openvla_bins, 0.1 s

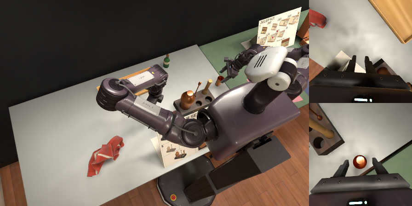R 459 -179 1454, -40 41 82, 7 -88 47, 72. L -6 9 1199, -6 48 88, 41 -79 46, 26. Base. Camera 1260, 6 -47 -88

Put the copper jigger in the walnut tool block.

128 129 130 128 128 128 167 128 128 128 128 128 128 60 128 128 128
